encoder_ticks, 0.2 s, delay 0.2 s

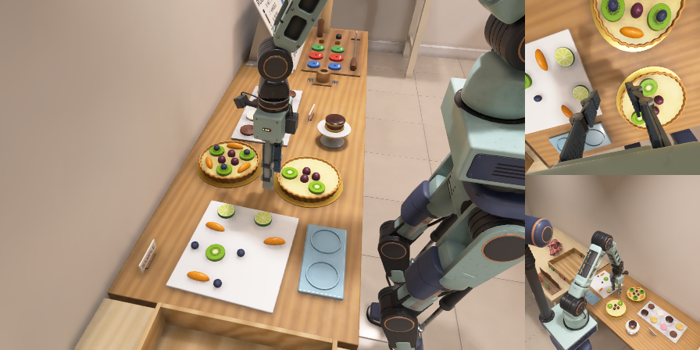R joints -11 42 2 113 -3 26 19, 464 93 85, -1 0 -100, -8 -100 0, 54. Torso joints 427. Base. Camera 336 775 678, 16 -74 -65, -97 -22 1
1925,2524,2066,3332,2018,2341,2261,54,427,0,0,2048

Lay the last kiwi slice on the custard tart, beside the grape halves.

1827,2578,2060,3204,2032,2414,2340,54,427,0,0,2048
